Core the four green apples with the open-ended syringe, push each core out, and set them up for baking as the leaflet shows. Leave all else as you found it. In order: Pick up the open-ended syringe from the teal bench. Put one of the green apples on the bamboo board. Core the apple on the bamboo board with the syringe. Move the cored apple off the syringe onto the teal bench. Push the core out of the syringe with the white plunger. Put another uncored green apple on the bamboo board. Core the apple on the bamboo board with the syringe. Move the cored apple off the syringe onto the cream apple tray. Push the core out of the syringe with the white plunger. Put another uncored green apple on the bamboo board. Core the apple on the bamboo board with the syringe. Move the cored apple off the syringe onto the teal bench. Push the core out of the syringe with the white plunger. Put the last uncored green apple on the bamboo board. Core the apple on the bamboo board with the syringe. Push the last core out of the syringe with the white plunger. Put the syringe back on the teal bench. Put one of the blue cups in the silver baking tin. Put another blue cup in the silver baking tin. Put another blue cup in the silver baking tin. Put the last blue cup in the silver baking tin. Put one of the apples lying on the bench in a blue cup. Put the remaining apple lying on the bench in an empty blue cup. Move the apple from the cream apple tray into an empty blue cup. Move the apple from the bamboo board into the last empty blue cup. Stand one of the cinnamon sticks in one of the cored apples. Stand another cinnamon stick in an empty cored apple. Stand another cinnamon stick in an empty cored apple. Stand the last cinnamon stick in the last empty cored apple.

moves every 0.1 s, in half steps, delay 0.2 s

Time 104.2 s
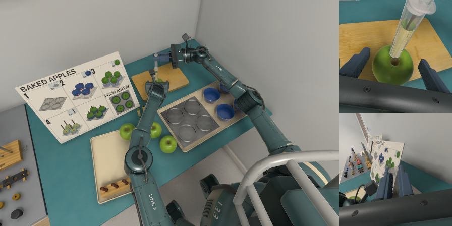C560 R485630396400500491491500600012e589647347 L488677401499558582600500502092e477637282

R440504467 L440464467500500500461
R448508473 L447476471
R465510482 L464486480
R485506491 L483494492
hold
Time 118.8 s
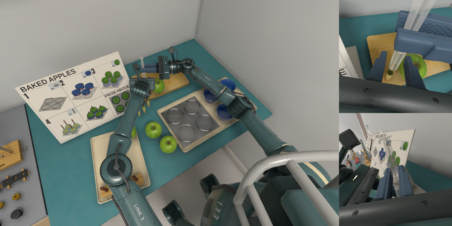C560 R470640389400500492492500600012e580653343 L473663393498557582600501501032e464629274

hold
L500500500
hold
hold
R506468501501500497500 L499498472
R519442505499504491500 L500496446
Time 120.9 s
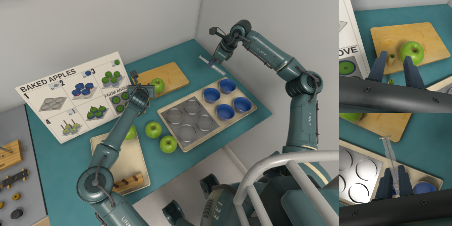C560 R556647401473595514545500589012e623615342 L473661381499558582600500501032e454623264

R575508500482512471500
R540504501488506484500
R513502499
hold
hold
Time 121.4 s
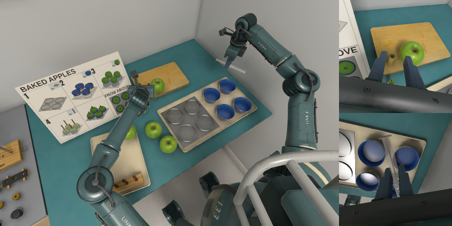C560 R577649402500600500557500582012e619614343 L473661381499558582600500501032e454623264

R498500501
B500497507
B500492519
B501487532
B502482544
B502478555
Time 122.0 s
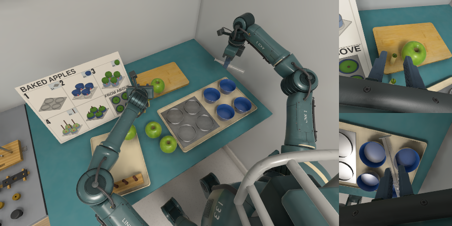C560 R574649403500600500555500584012e617614345 L471661379497558582600500504032e454623262

B502474565
B503472571
B503470575
B503469576
B503469576
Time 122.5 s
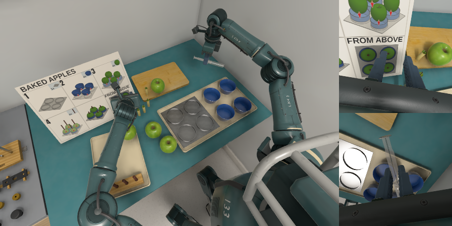C560 R547649409500600500536500593012e601614361 L451661364480557579597500525032e459623246

B504471572
B503474567
B502477559
B502481548
R500500500501500502500 B501485536
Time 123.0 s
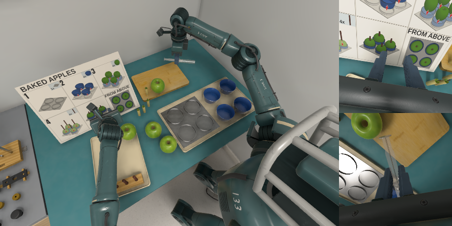C560 R511649409500600500509500600012e576614377 L431661340459558571587500550032e470623228

B501490524
hold
hold
hold
hold
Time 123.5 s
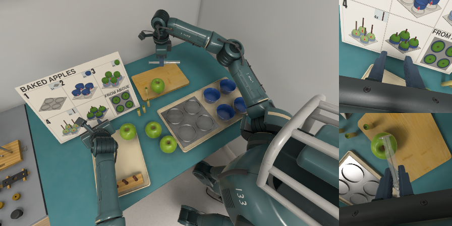C560 R495649405500600500497500600012e564614382 L424661328451557566580500560032e477623221

hold
R524504520500516500500 L510500475496504498500
R550508542500532500500 L520502445493508497500
R574510563500544500500 L528500419492512495500
R585512572500552500500 L537502407490514492500
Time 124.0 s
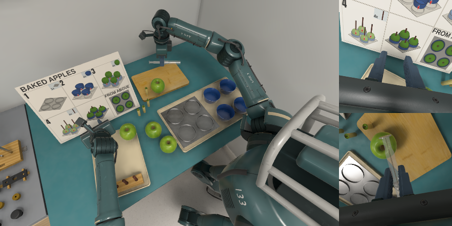C560 R499650408500600500505500600012e569615384 L425661324453559566581500558032e476622216

R589514576502558499500 L538504401488516491500
R592514577501560497500 L537502407489516493500
R592514577501558497500 L530502423490512495500
R593514579500558500500 L523504441492508495500
R593516579500558500500 L513502468496506498500
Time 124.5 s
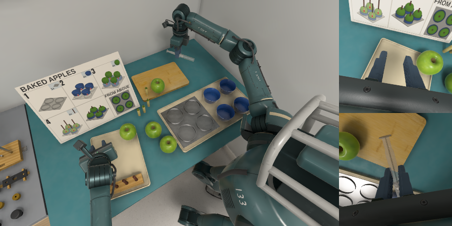C560 R519653426500600500548500588012e581618389 L434661303464566565587500549032e477622196

R588520575502556499500
R574532563501546497500
R558542549501536497500
R540550534502526499500
R525554522502516499500
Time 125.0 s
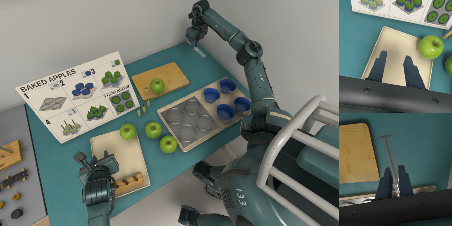C560 R543660447500600500586500551012e590623392 L437662295468569565589500545032e479622188

R514560510500508500500
R506564506e515518502
R501564502e514516501
R500562500
R500564500
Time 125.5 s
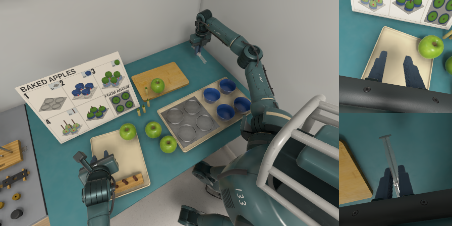C560 R548674451500600500591500541012e593628393 L437662295468569565589500545032e479622188

R501562502
R503560501503500501500
R500552500
R500530500
R500510500
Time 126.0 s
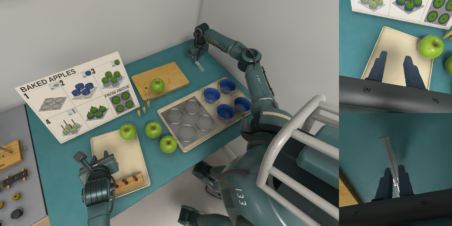C560 R548693451500600500591500541012e596634393 L437662295468569565589500545032e479622188

hold
R500500500
R500500500500500500522
hold
hold
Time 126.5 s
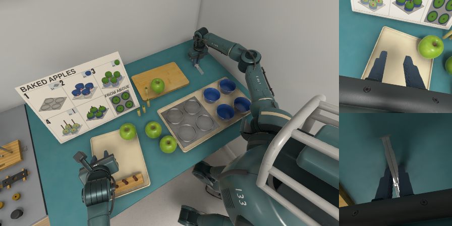C560 R548695451500600500591500541014e596634393 L437662295468569565589500545032e479622188

hold
hold
hold
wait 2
R500466500
R497428499
